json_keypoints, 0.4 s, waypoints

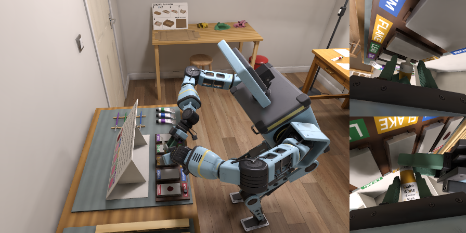R 621 24 92, 68 44 -58, -20 88 43, 34. L 619 44 63, 19 -67 -72, 96 26 1, 46. Base. Camera 736 840 972, -15 -77 -63, -98 20 -1
{"right": {"points": [539.4, -29.2, 161.9, 626.8, -0.2, 80.4, 616.1, 47.3, 103.6]}, "left": {"points": [596.3, 124.9, 149.1, 650.9, 52.9, 63.5, 587.2, 35.6, 62.8]}, "base": [0.0, 0.0, 0.000]}

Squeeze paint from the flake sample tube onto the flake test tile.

{"right": {"points": [539.3, -29.2, 162.3, 626.6, 0.5, 81.2, 616.1, 46.8, 103.8]}, "left": {"points": [596.3, 122.8, 147.0, 651.3, 50.8, 61.7, 587.6, 33.5, 60.8]}}
